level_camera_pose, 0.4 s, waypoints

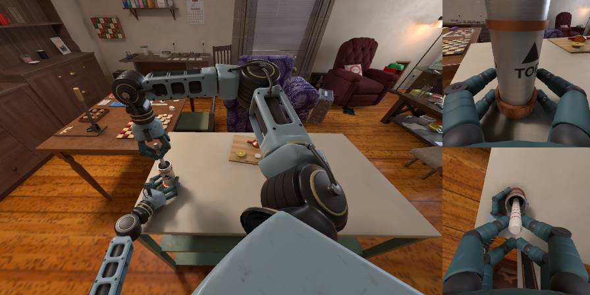R -215 356 359, 0 100 0, 93 0 37, 10, tips 19 -14 130, 19 13 130, -19 6 128, -19 -6 128. L -224 538 376, 30 17 94, 95 0 -30, 53, tips 19 35 131, 19 -34 131, -19 -36 131, -19 36 131. Base. Head -53 42. Camera 572, 0 68 74, 100 0 0
R446589340500600500593500537010t500500500i500500500m500500500r500500500 L444635344530517594595500470053t500500500i500500500m500500500r500500500 B500500500 E500500

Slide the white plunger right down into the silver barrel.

R446601340500600500593500537000t500509496i500485493m500493496r500507496 L444635344530517594595500470054i500499500m500540487r500459487
